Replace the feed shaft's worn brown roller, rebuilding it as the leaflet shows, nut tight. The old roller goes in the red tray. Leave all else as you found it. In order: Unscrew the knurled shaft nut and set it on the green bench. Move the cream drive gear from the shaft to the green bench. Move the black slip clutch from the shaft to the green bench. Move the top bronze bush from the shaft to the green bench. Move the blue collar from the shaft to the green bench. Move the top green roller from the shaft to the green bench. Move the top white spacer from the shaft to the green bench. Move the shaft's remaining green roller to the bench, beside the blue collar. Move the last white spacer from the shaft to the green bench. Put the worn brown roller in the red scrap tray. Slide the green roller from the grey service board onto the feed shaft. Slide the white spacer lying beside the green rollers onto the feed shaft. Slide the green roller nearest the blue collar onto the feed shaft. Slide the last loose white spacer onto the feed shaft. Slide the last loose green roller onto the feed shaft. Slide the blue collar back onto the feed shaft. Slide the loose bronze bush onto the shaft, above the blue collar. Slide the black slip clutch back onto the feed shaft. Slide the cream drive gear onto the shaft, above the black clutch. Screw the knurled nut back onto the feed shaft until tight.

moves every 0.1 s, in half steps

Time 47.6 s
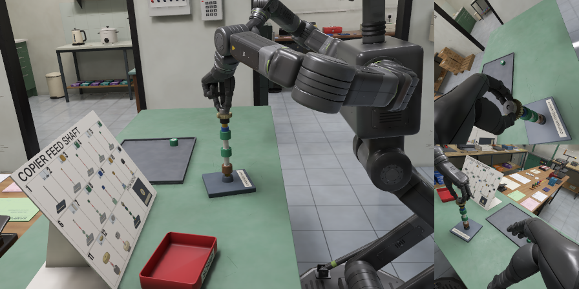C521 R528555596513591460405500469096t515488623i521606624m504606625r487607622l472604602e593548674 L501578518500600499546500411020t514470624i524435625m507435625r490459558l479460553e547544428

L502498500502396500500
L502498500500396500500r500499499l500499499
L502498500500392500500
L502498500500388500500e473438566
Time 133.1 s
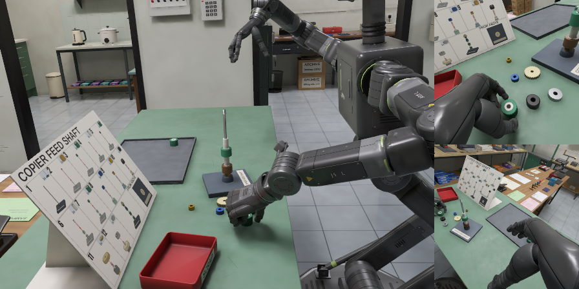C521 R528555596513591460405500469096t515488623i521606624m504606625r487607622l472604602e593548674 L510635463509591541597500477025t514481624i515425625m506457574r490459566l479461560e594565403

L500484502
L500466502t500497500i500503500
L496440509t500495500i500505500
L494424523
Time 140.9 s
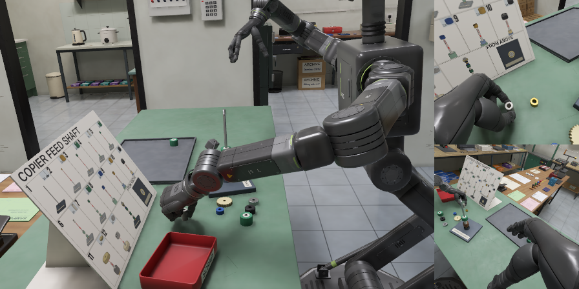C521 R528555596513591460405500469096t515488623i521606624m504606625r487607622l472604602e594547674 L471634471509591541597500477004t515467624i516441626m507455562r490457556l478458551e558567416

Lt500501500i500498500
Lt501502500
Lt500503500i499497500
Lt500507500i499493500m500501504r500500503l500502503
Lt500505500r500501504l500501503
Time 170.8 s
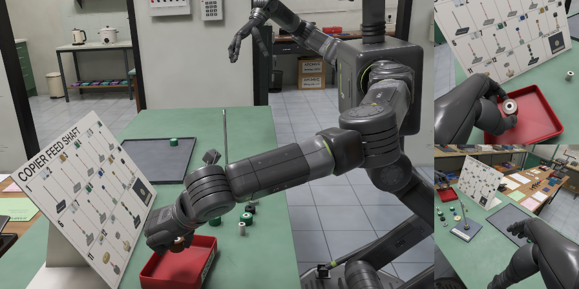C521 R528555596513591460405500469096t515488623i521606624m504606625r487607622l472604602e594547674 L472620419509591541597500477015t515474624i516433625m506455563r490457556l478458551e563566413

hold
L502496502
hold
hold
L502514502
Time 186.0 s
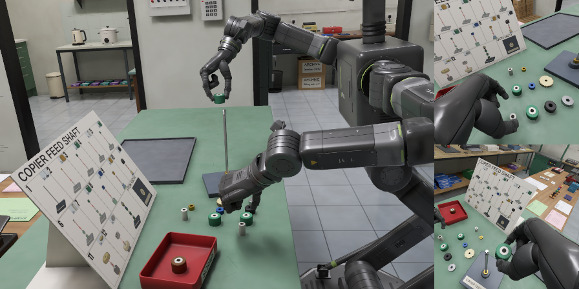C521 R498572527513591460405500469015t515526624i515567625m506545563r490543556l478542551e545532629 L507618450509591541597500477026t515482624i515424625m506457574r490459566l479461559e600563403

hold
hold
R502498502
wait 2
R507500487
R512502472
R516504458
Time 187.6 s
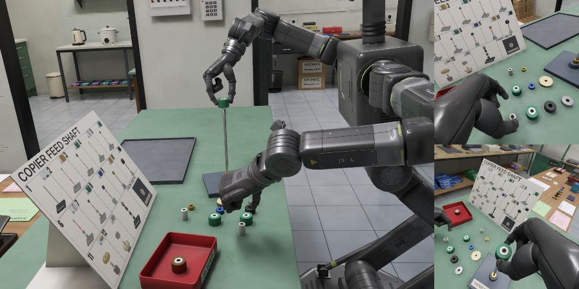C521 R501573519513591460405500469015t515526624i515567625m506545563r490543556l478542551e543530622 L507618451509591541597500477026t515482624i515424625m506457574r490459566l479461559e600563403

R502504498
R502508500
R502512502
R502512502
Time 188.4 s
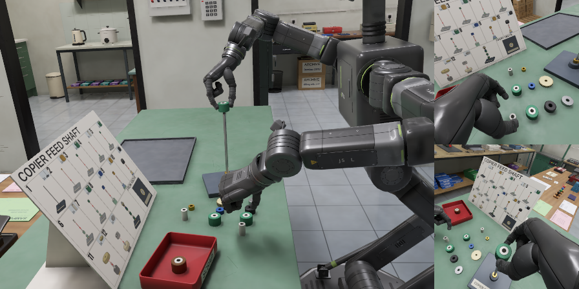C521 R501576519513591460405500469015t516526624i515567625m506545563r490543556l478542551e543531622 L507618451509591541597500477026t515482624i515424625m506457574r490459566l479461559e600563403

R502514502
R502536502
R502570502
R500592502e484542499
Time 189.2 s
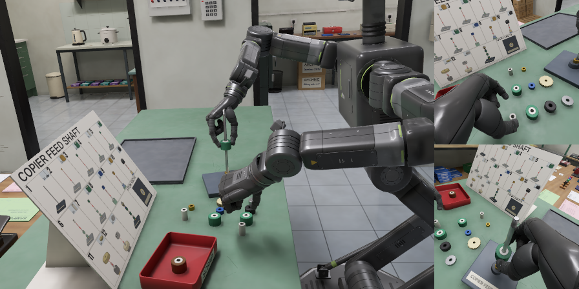C521 R501608519514591460405501469015t516526624i515567625m506545563r490543556l478542551e538545622 L507618450509591541597500477026t515482624i515424625m506457574r490459566l479461559e600563403

R502602502e487564493
R502582502e491554494
R502556502
R500530502t500511498i501490498
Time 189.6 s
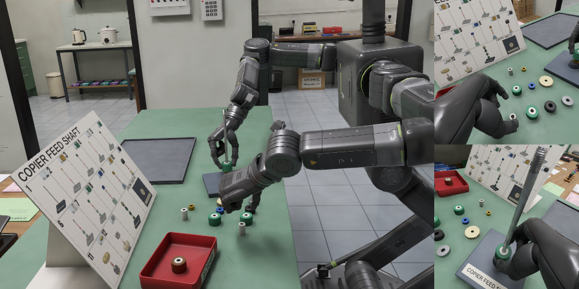C521 R501623519514591460405501469015t516526624i515567625m506545563r490543556l478542551e536556620 L507618450509591541597500477026t515482624i515424625m506457574r490459566l479461559e600563403

R500512502t500504499i500496499
Rt500499500i500501500
Rt500499500
Rt500499500i500502500
Rt500498500i500502500
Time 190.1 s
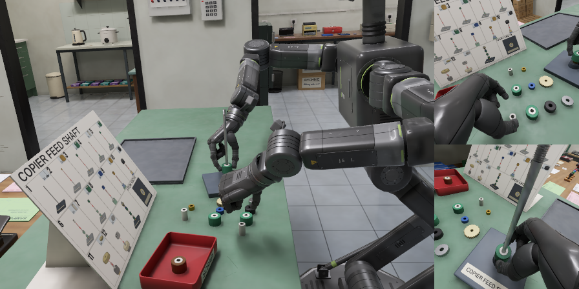C521 R501624519513591460405500469018t516524624i515568625m506545563r490543556l478542551e536558620 L507618451509591541597500477026t515482624i515424625m506457574r490459566l479461559e600563403

Rt500495500i500506500m500499502r500499501l500499501
Rt500495500m500499505r500499502
Ri500504500m500500506r500498506l500499504
Rm500500506r500499504l500499504
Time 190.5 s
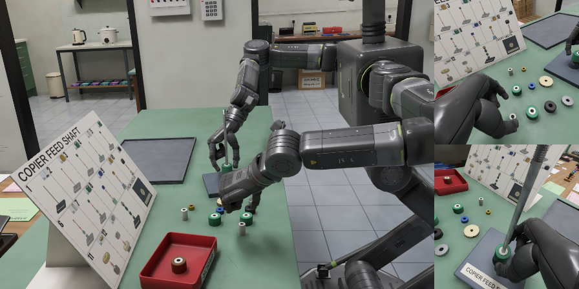C521 R501624519513591460405500469025t515519624i515574625m506544567r490542558l478541552e536558620 L507618451509591541597500477026t515482624i515424625m506457574r490459566l479461559e600563403

Rm500500505r500497504l501499506
Rm500499505r500499505
Rl501499504
Rr500501503l500500502
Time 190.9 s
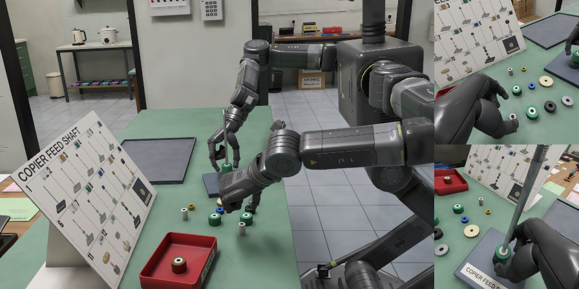C521 R501624519513591460405500469026t515518624i515575625m506544574r490540565l479539558e536558620 L507618451509591541597500477026t515482624i515424625m506457574r490459566l479461559e600563403

Rl500500501
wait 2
R500498510
R496496520
R491496539
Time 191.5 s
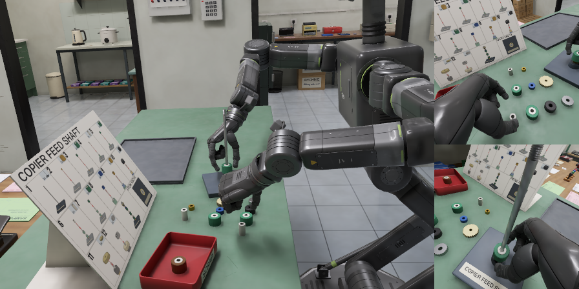C521 R500624520513591460405500469026t515518624i515575625m506544574r490540566l479539559e536558622 L507618450509591541597500477026t515482624i515424625m506457574r490459566l479461559e600563403

R485492556
R489480577e527472560
R497460589e536458568
R516440589e545444572
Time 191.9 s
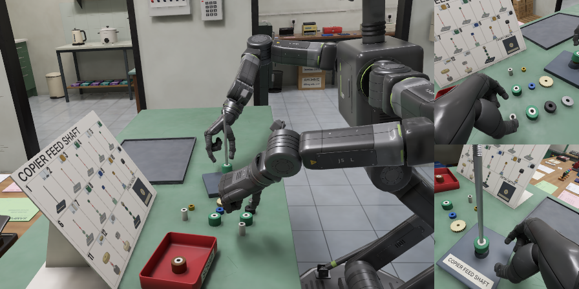C521 R498620533513591460405500469026t515518624i515575625m506544574r490540566l479539559e541553632 L507618451509591541597500477026t515482624i515424625m506457574r490459566l479461559e600563403

R529428583
R538418577
R540418577
R540418577
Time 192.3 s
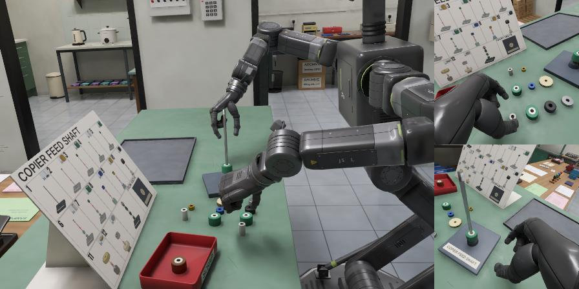C521 R504606549513591460405500470026t515518624i515575625m506544574r490540566l479539559e552543647 L507618450509591541597500477026t515482624i515424625m506457574r490459566l479461559e600563403

R539420575
R539418575
R538418577e581478556
R538418577e582486552
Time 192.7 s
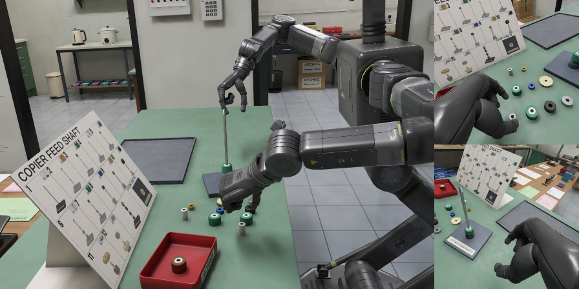C521 R511591563513591460405500470026t515518624i515575625m506544574r490540566l479539559e568538659 L507618451509591541597500477026t515482624i515424625m506457574r490459566l479461559e600563403

R539418575e580494548
R539418575e577504543
R538420577e576508539
R536420576
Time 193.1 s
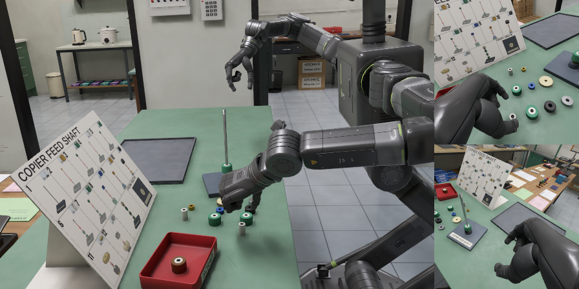C521 R519575577513591460405500470026t515518624i515575625m506544574r490540566l479539559e583538668 L507618451509591541597500477026t515482624i515424625m506457574r490459566l479461559e600563403

R536418576
R537420574
R533424571
R526442556
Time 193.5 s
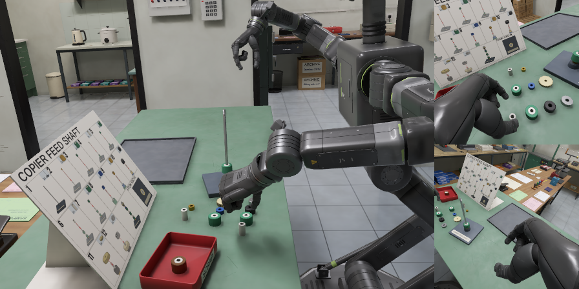C521 R526560591512591460405499469026t515518624i515575625m506544574r490540566l479539559e595541673 L507618451509591541597500477026t515482624i515424625m506457574r490459566l479461559e600563403

R517460538
R508480520
hold
hold
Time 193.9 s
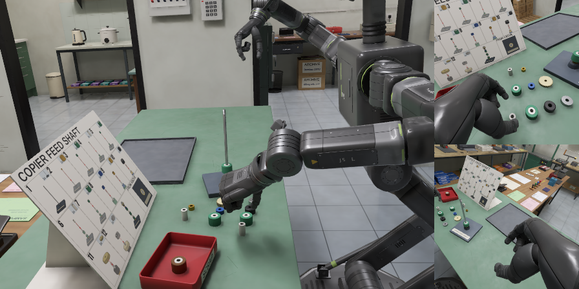C521 R528555596513591460405500469026t515518624i515575625m506544574r490540566l479539559e598542674 L507618451509591541597500477026t515482624i515424625m506457574r490459566l479461559e600563403

hold
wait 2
R498500500
hold
R498500500
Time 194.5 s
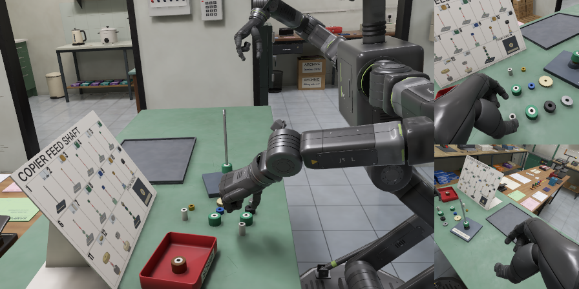C521 R528555596513591460405500469026t515518624i515575625m506544574r490540566l479539559e597542673 L507618451509591541597500477026t515482624i515424625m506457574r490459566l479461559e600563403

hold
hold
L502514500t500495500i500505500
L504530499
L506540499i500505500
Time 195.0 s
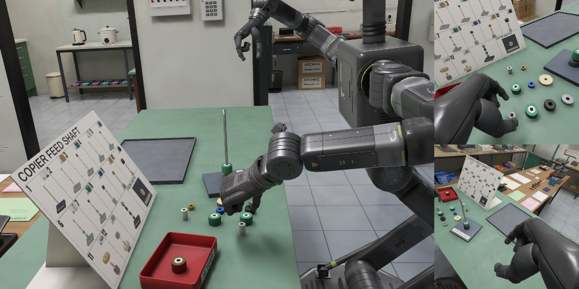C521 R528555596513591460405500469026t515518624i515575625m506544574r490540566l479539559e597542673 L508621450509591541597500477021t515478624i515428625m506457574r490459566l479461559e599563403

L504536499t500499500i500501500
L504524501t500496499i500505499r500500499
Lt500499500i500502500r500501500
Lt500498500i500503500
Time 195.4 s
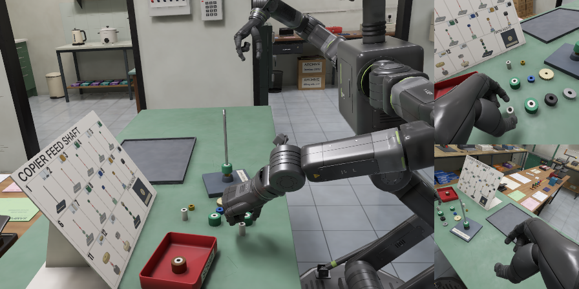C521 R528555596513591460405500469026t515518624i515575625m506544574r490540566l479539559e597542673 L508626450509591541597500477016t515475624i515432625m506457574r490460566l479461559e599563403

Lt501494499i501507499m500500498r500500499l500500499
Lt500499500i500501500m500500501r500499500l501500500
Li499498500m500500501
Lr500500501l500500501
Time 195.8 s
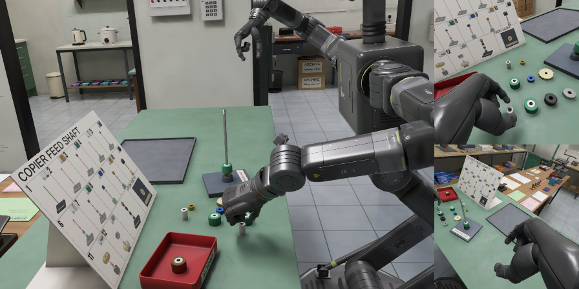C521 R528555596513591460405500469026t515518624i515575625m506544574r490540566l479539559e597542673 L508626450509591541597500477013t515473624i516434625m506457574r490459566l479461559e599563403

L498500502
hold
hold
hold
L498500500
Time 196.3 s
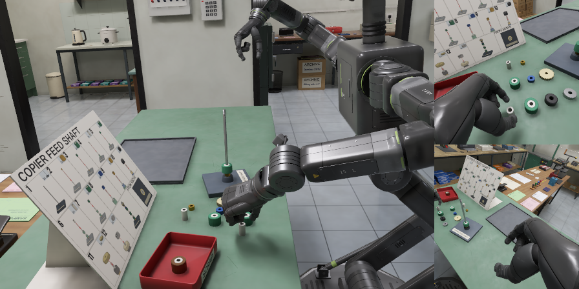C521 R528555596513591460405500469026t515518624i515575625m506544574r490540566l479539559e597542673 L508626450509591541597500477015t515474624i515432625m506457574r490460566l478461560e599563403

L498504500
L496518501
L494532501
L494538501
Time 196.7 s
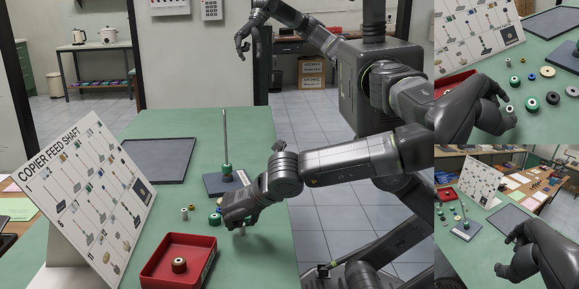C521 R528555596513591460405500469026t515518624i515575625m506544574r490540566l479539559e597542673 L507630450510591541597500477015t515474624i515432625m506457574r490460566l478461560e597563403

L496532499
L500520502
hold
hold
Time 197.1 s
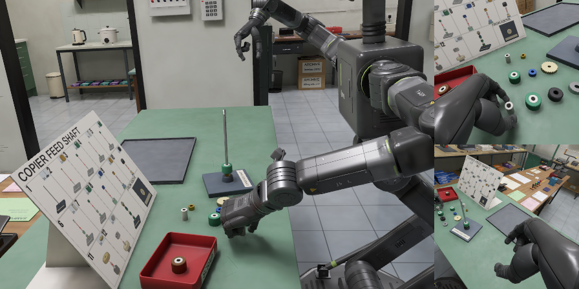C521 R528555596513591460405500469026t515518624i515575625m506544574r490540566l479539559e597542673 L507634450509591541597500477015t515474624i515432625m506457574r490460566l478461560e595563403

Lt500498500i500502500
L500498500t500492500i501507500
Lt500493500i501507500
Lt500496499i500504499m500500499r500500499l500500499
Lt500501500i500501500m500499500r499500500l501500500
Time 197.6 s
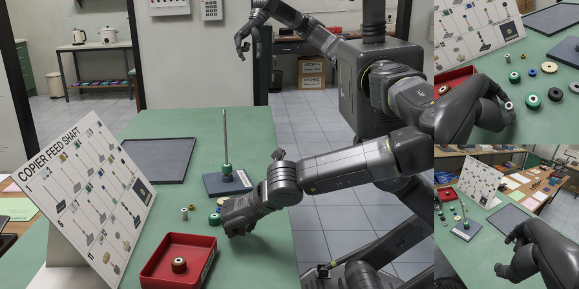C521 R528555596513591460405500469026t515518624i515575625m506544574r490540566l479539559e597542673 L507634450509591541597500477005t515468624i516438625m506457574r490460566l478461560e595563403

Lt500498500i500503500
Lt500498501i500502501
Lt500497500i500504500r501500500
Lt500499499i500502499m500501500
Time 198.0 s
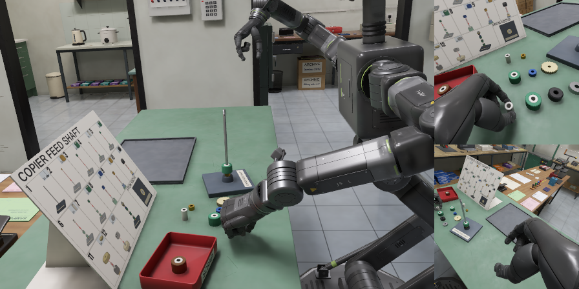C521 R528555596513591460405500469026t515518624i515575625m506544574r490540566l479539559e597542673 L507634450509591541597500477004t515467625i516440626m506456574r490460566l479461560e595563403

Lt500493498i501507498m500501498r500500498l500500498
Lt501488496i502511496m500500497r500500497
Lt501486496i502512496m500500497l500500497
Li502513495m500500497r500500497
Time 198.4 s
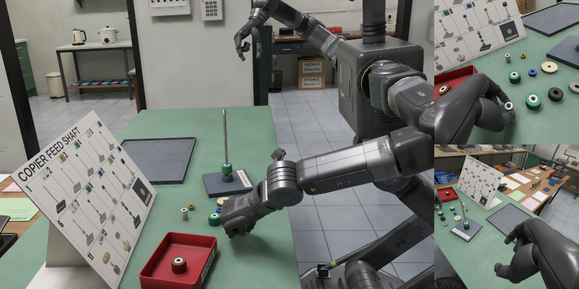C521 R528555596513591460405500469026t515518624i515575625m506544574r490540566l479539559e597542673 L507634450509591541597500477002t515466624i516441625m507456572r490460564l479461558e595563403

Lm500500497r500500497l501499497
Lm500500497r500500497
Lt502487496m500500497r500500497l501499498
Li502512496m500500497r500500497l500500498
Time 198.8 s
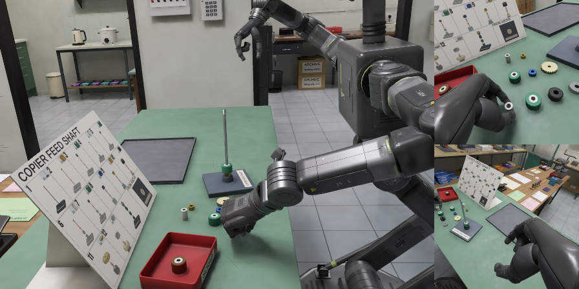C521 R528555596513591460405500469026t515518624i515575625m506544574r490540566l479539559e597542673 L507634450509591541597500477002t515466624i516442625m507456568r490460560l479460554e595563403

hold
L500490500m500500497r500499498l500500498
L500474500
L499446504m500500497l500499499
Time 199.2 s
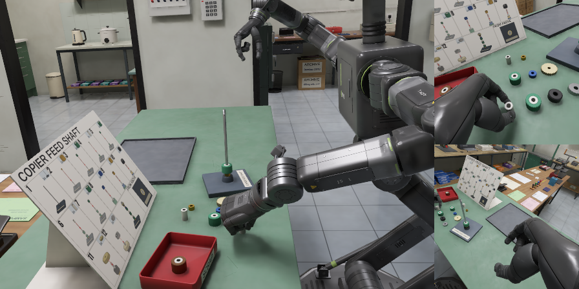C521 R528555596513591460405500469026t515518624i515575625m506544574r490540566l479539559e597542673 L507631450509591541597500477002t515466624i516441625m507456565r491459557l479460552e596563403

L498416512m500499498r499499499l500499499
L497398526
L496394544
L494400566r500499499
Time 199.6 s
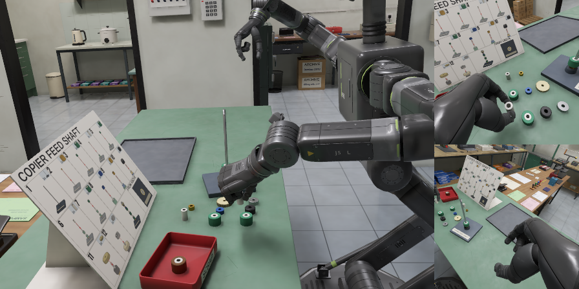C521 R528555596513591460405500469026t515518624i515575625m506544574r490540566l479539559e597542673 L507615454509591541597500478003t515466624i516441625m507455563r490458557l478459551e598562403

L493410580
L491416588
L491418588
L491416588
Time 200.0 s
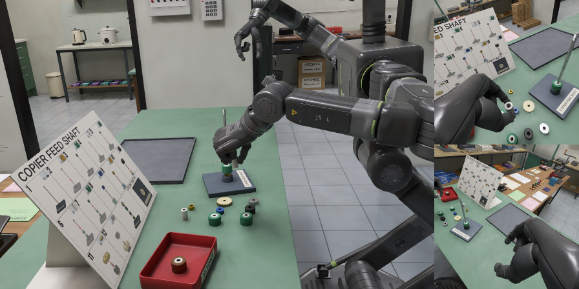C521 R528555596513591460405500469026t515518624i515575625m506544574r490540566l479539559e597542673 L505596472509591541597500478003t515466624i516441625m507455563r490458556l478459551e591562403

L491416588e430484513
Re502496498 L491416590e425474520
L491418590
L491426592
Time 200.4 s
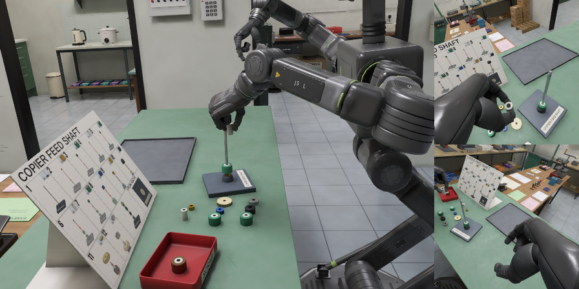C521 R528555596513591460405500469026t515518624i515575625m506544574r490540566l479539559e598542673 L503580489509591541597500478003t515466624i516441625m507455563r490458556l478459551e577558407

L491432600
L490452606
L491470610e417460553
L491486598
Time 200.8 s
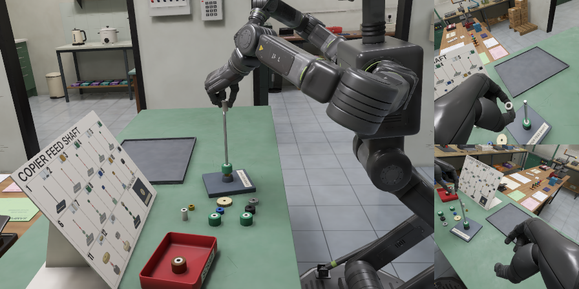C521 R527555596513591460405500469026t515518624i515575625m506544574r490540566l479539559e598542673 L501572510510591541597500477003t515466624i516441625m507455563r490458556l478459551e560551416

L494496572
L496502542
hold
L502500502
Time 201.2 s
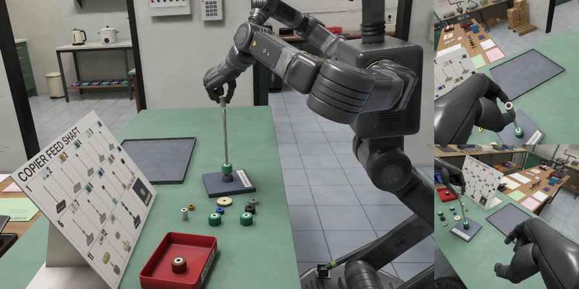C521 R527555596513591460405500469026t515518624i515575625m506544574r490540566l479539559e598541673 L500572518509591541597500477003t515466624i516441625m507455563r490458556l478459551e552547422

hold
L502498498
hold
hold
L502498498
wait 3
L502500498
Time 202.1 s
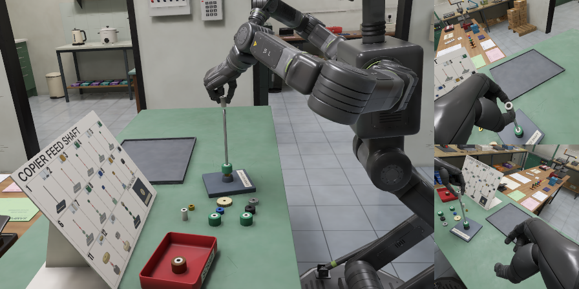C521 R528555596513591460405500469026t515518624i515575625m506544574r490540566l479539559e598541673 L501572517509591541597500477003t515466624i516441625m507455563r490458556l478459551e553548422

L502502498
L502506498
L502510498
L502512498
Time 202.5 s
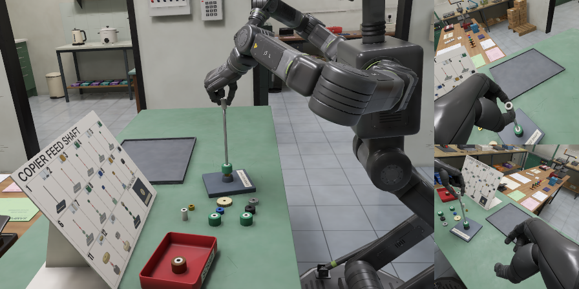C521 R527555596513591460405500469026t515518624i515575625m506544574r490540566l479539559e598541673 L501574517509591541597500477003t515466624i516441625m507455563r490458556l478459551e553548421

L500512498
L500508500
hold
hold
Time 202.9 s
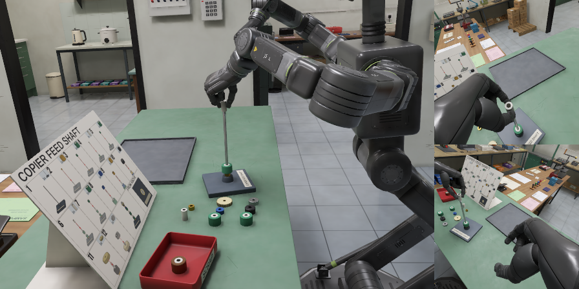C521 R527555596513591460405500469026t515518624i515575625m506544574r490540566l479539559e598541673 L501575517509591541597500477003t515466624i516441625m507455563r490458556l478459551e553549421

hold
L502512498
L502530498
L500560498
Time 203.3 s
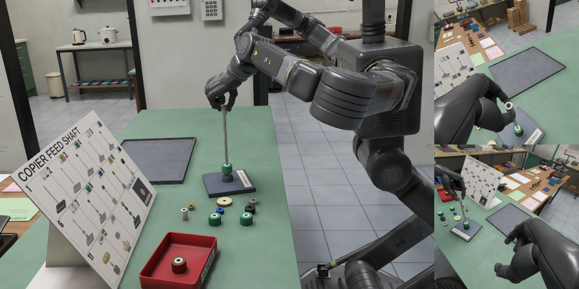C521 R528555596513591460405500469026t515518624i515575625m506544574r490540566l479539559e598541673 L501579517509591541597500477003t515466624i516441625m507455563r490458556l478459551e553550421

L500582500
L500600498e503534493
L502606498e503534494
L502608498
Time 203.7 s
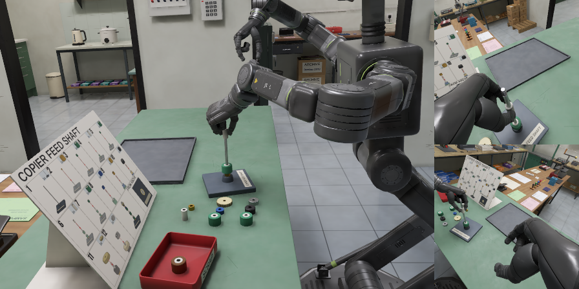C521 R527555596513591460405500469026t515518624i515575625m506544574r490540566l479539559e598542673 L501596517510591541597500477003t516466624i516441625m507455563r490458556l478459551e553556420

L502604500
L502588500
L502566500
L500542500
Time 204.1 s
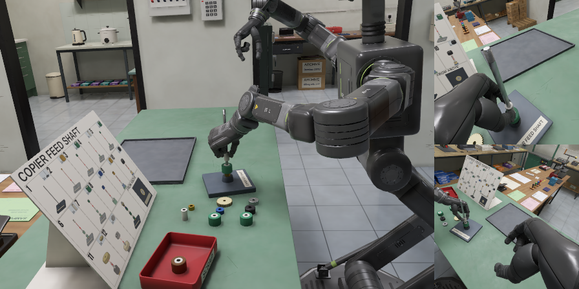C521 R527555596513591460405500469026t515518624i515575625m506544574r490540566l479539559e598541673 L501615517510591541597500477003t515466624i516441625m507455563r490458556l478459551e553564420

L500526498t501490497i502510497
L500512498t500497499i500503499
Lt500501500i500499500
Lt500501500
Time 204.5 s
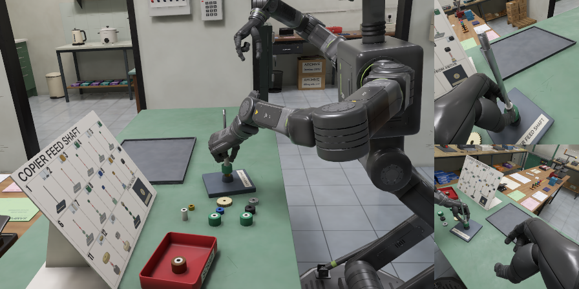C521 R528555596513591460405500469026t515518624i515575625m506544574r490540566l479539559e598541673 L501617517509591541597500477005t515468624i516440625m507455563r490458556l478459551e553565420

Lt500502500i500498500
Lt500502500i499498500
Lt500505500i499494500m500500502r500501501l500501501
Lm500499504r500503503l501502503
Li500496500m500500505r500501506l500502505
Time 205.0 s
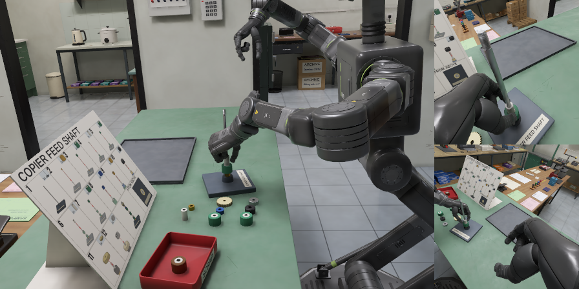C521 R527555596513591460405500469026t515518624i515575625m506544574r490540566l479539559e598542673 L501617517509591541597500477011t515471624i515436625m507455564r490459557l478459552e553565420

Lt500502500m499502507r500501505
Ll500500502
Lm500501504r500500502l501500502
Lm500500502r500500502
Lm500500502r500500502
